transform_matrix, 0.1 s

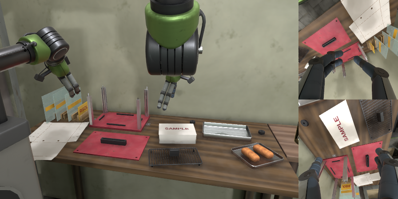R 639 -50 183, 0 22 -97, -100 0 0, 126, tips 0 -75 146, 12 74 147, -12 74 147. L 436 270 255, 46 4 -89, 40 88 24, 26, tips 0 22 146, 12 -21 147, -12 -21 147. Base. Camera -198 -303 488, 88 35 -33, 37 -93 -2
right matrix: 0.001 -1.000 -0.001 0.639 -0.975 -0.001 0.224 -0.050 -0.224 0.000 -0.975 0.183; gripper: 0.126; thumb: 0.000 -0.075 0.146; index: 0.012 0.074 0.147; middle: -0.012 0.074 0.147
left matrix: -0.796 0.399 0.456 0.436 0.465 0.884 0.037 0.270 -0.388 0.241 -0.889 0.255; gripper: 0.026; thumb: 0.000 0.022 0.146; index: 0.012 -0.021 0.147; middle: -0.012 -0.021 0.147
base: 0.000 0.000 0.000

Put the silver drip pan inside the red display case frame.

right matrix: 0.001 -1.000 -0.001 0.639 -0.974 -0.001 0.226 -0.052 -0.226 0.001 -0.974 0.182
left matrix: -0.796 0.399 0.455 0.436 0.466 0.884 0.039 0.269 -0.387 0.243 -0.890 0.255
base: 0.019 -0.057 0.022
